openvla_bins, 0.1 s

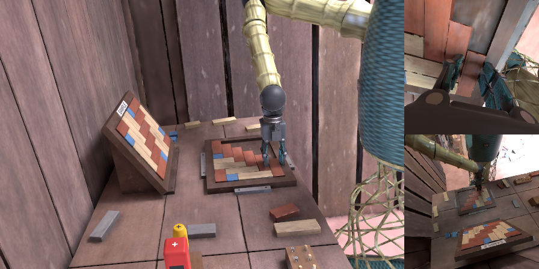R 260 88 1170, 10 91 41, 99 -10 -3, 46. Base. Camera 642, -10 -90 -42

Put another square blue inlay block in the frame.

127 124 127 128 128 128 118 128 128 128
